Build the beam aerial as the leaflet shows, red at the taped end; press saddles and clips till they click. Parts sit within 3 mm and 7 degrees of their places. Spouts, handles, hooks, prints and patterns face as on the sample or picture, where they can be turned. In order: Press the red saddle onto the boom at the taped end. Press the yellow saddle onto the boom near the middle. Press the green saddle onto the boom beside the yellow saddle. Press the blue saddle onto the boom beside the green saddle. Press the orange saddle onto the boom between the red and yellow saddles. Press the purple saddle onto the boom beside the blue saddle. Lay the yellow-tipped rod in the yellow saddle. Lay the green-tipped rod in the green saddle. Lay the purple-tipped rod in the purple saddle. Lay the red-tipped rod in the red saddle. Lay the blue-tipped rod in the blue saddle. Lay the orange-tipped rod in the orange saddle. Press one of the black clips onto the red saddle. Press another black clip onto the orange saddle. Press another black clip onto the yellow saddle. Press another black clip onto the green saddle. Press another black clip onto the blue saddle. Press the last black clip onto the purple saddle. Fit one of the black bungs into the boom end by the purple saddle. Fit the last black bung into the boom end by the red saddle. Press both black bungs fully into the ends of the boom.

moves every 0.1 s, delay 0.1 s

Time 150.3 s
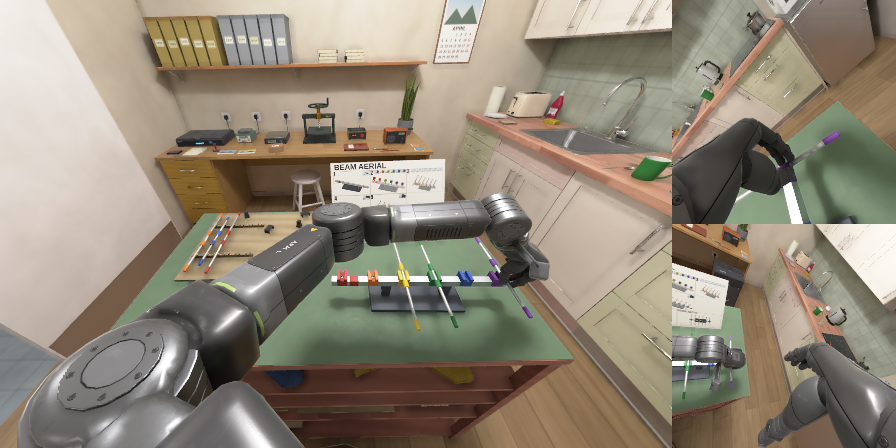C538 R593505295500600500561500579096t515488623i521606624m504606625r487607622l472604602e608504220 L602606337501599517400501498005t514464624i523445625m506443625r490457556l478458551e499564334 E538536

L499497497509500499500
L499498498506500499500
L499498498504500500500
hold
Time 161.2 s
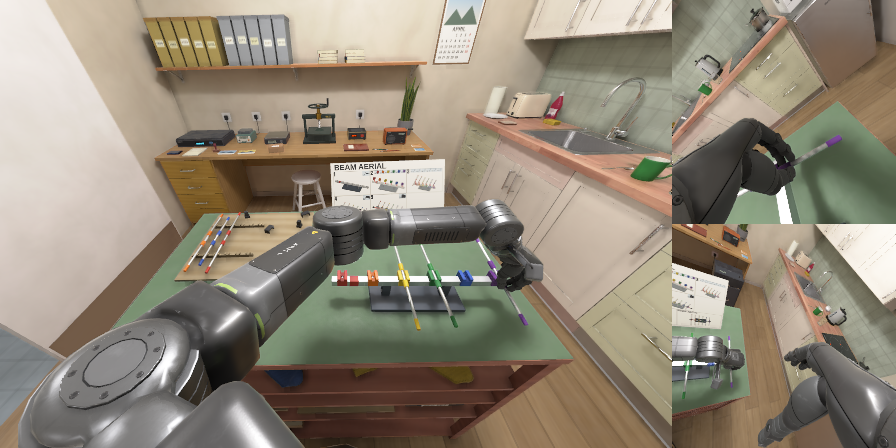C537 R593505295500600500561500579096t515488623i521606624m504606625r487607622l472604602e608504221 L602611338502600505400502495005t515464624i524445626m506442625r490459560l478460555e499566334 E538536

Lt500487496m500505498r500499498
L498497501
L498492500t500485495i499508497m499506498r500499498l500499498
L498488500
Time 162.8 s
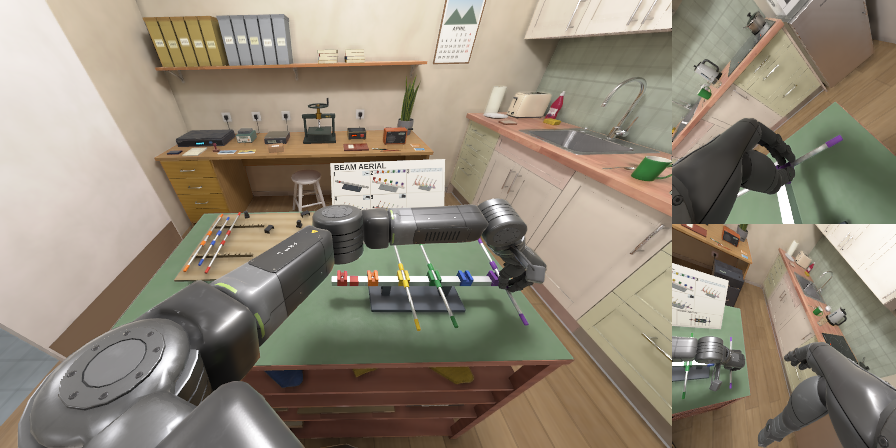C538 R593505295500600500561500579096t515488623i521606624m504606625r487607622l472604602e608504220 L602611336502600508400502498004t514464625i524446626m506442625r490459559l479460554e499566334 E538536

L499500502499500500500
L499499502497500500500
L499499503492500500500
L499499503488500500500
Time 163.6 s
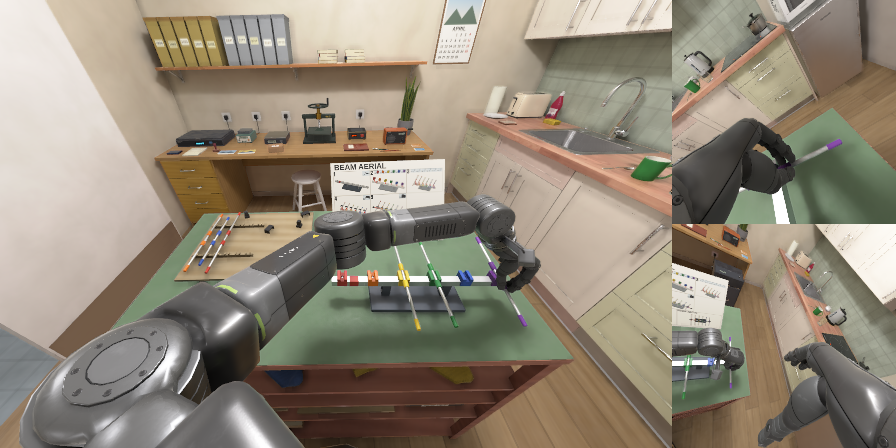C538 R593505295500600500561500579096t515488623i521606624m504606625r487607622l472604602e608504220 L602611337502599490400501498004t515463624i524447626m506442625r490459560l479460554e500569333 E538536

hold
L499499501
L499498501499500500500
L499498501497500500500
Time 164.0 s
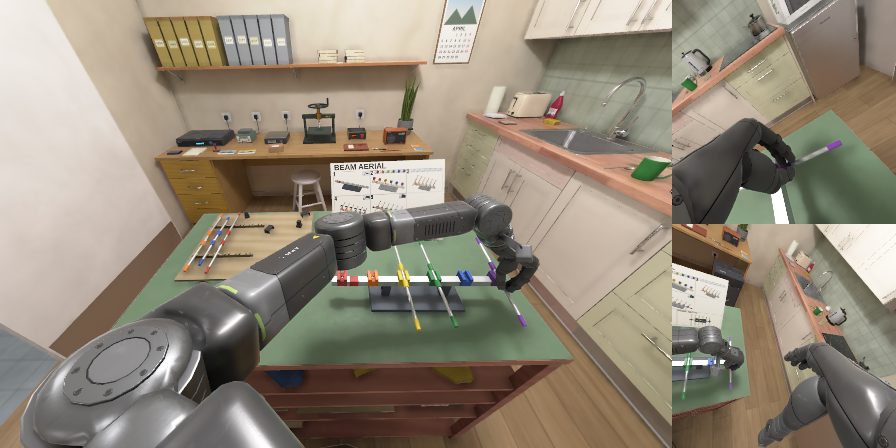C538 R593505295500600500561500579096t515488623i521606624m504606625r487607622l472604602e608504220 L602611337501599488400501498004t515463624i524446626m506442625r490459561l478460555e500569333 E538536

L499498501496500500500
L498498501496500500500
L498498501496500500500
hold
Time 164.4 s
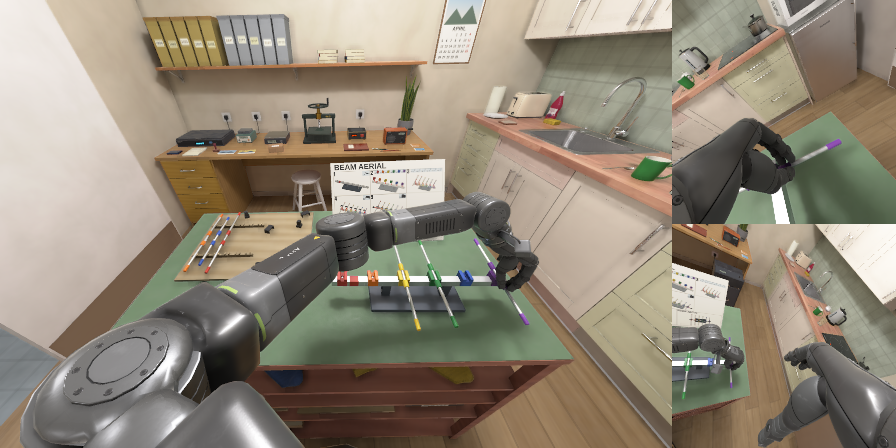C538 R593505295500600500561500579096t515488623i521606624m504606625r487607622l472604602e608504220 L602610338501599483400501498004t515463624i524446626m506442625r490459561l478460555e501569332 E538536

hold
L499499500
hold
hold
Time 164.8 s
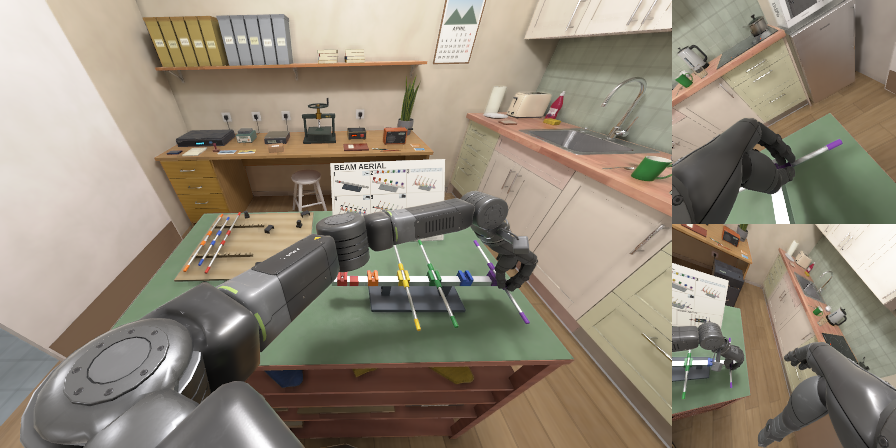C538 R593505295500600500561500579096t515488623i521606624m504606625r487607622l472604602e608504220 L602610338501598482400501498004t515463624i524447626m506442625r490459561l478460555e501569332 E538536

L499498500t500496499i500501499m500502499
Lt499500500i500501500m500501500e499496501
Lt500501500i500499500m500499500
Lt500502500i500498500m500498500
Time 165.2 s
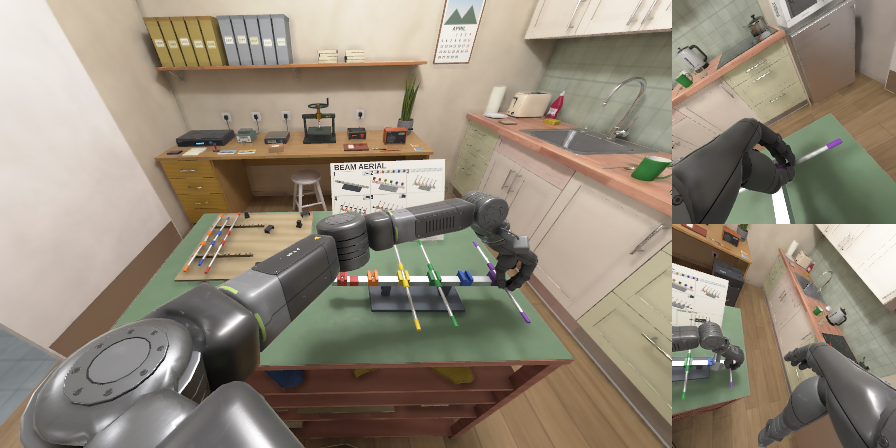C538 R593505295500600500561500579096t515488623i521606624m504606625r487607622l472604602e608504220 L602610338501598482400501498006t514465625i524446626m506441625r490459561l478460555e501568332 E538536

Lt500502500i500497500m500497500
Lt500503500i500497500m500497500
Lt500507500i500489500m500492500r500500502l500500502
Lm500494500l500501502
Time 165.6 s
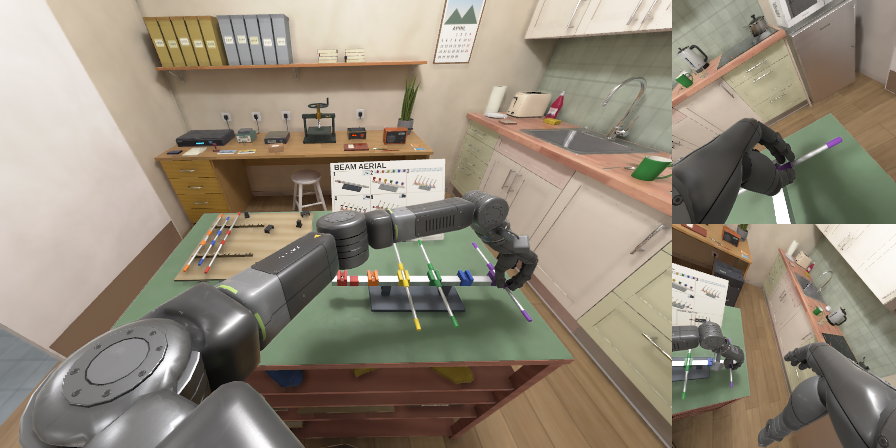C538 R593505295500600500561500579096t515488623i521606624m504606625r487607622l472604602e608504220 L602610338501598482400501498012t514467625i524443625m506438625r490459561l478460555e501568332 E538536

Lm500497500r500500502l501501503
Lt501502500r500500502
L498494499r500500502
L498488499r500500502l500500501
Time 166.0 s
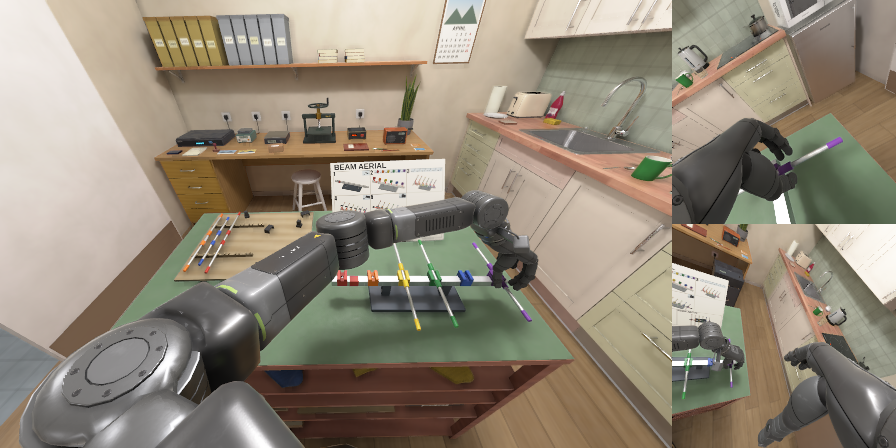C538 R593505295500600500561500579096t515488623i521606624m504606625r487607622l472604602e608504220 L602610338501598482400501498024t515473625i524434625m506433625r490459564l479461558e501568332 E538536

L499479500l500500501
L499473500r500501501
L499471499r500501501
L499475499
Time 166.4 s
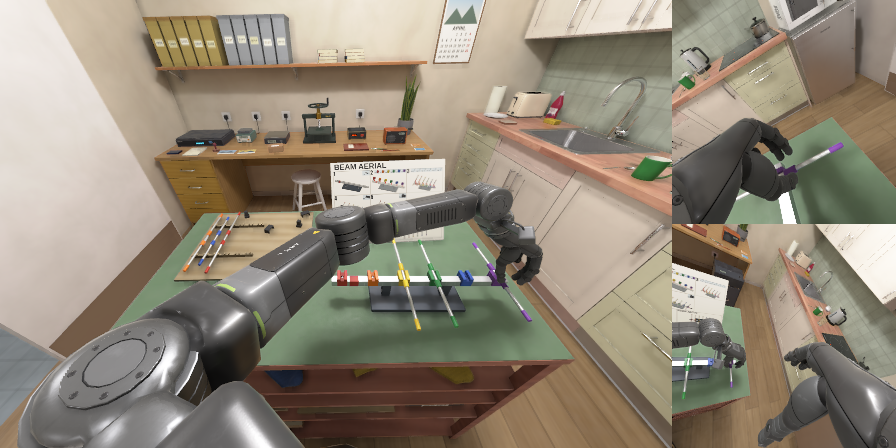C538 R593505295500600500561500579096t515488623i521606624m504606625r487607622l472604602e608504220 L602602338501598482400501498024t515473625i524434625m506433625r490460565l479461559e501563333 E538536

L498481499
L498487499
L498492500
L499495500
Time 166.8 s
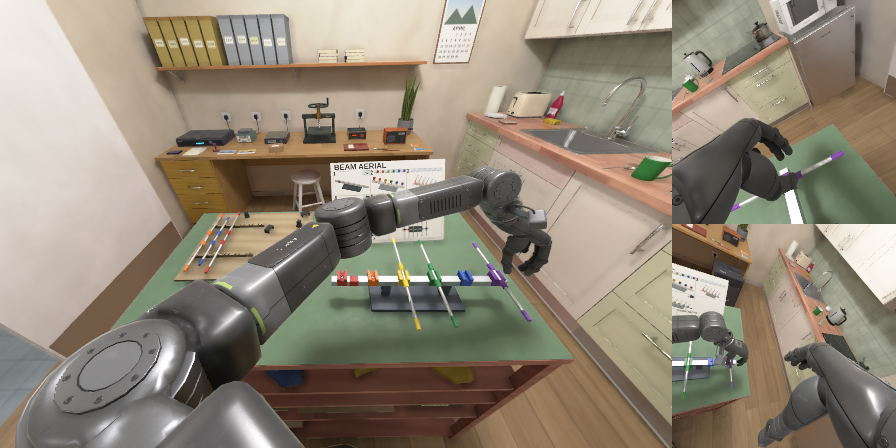C538 R593505295500600500561500579096t515488623i521606624m504606625r487607622l472604602e608504220 L602596338501598482400501498024t515473625i524434625m506433625r490460566l479461559e501561333 E538536

hold
hold
hold
B498503500
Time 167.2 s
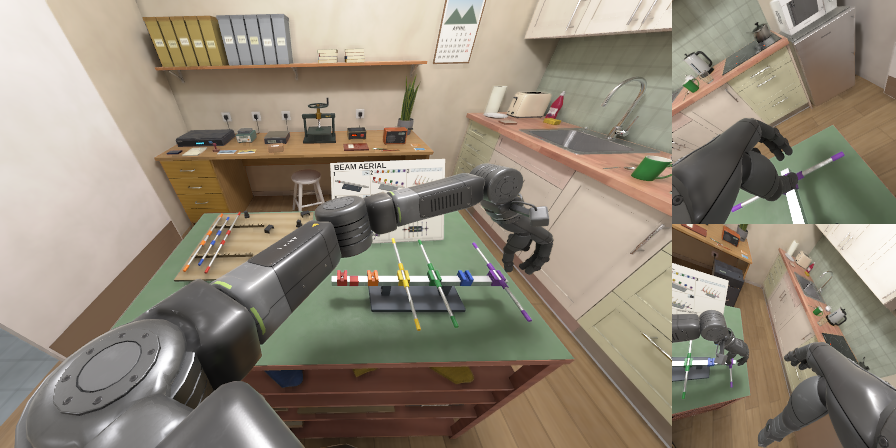C538 R593505295500600500561500579096t515488623i521606624m504606625r487607622l472604602e608504220 L602595338501598482400501498024t515473625i524434625m506433625r490460566l479461559e502561333 E538536

B490512500
B480524500
B471534500
B464542500
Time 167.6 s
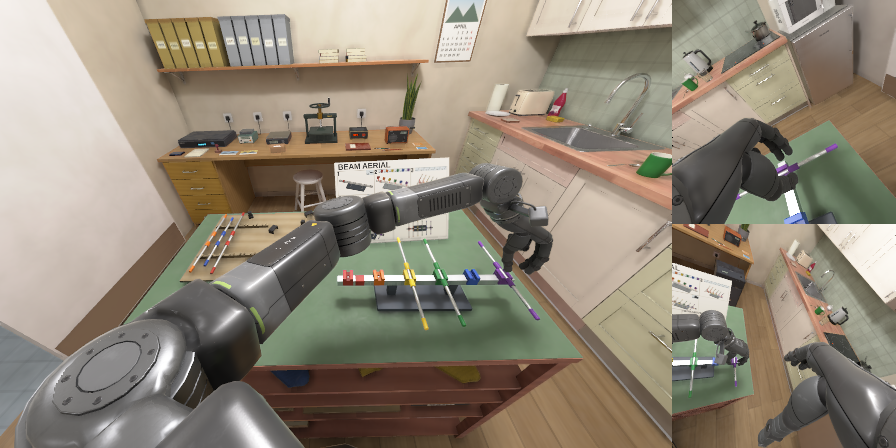C538 R592505295500600500561500579096t515488623i521606624m504606625r487607622l472604602e605504220 L600595338501598482400500498024t515473625i524434625m506433625r490460566l479461559e498561334 E538536

B462544500
B463543499
B469537499
B476529499
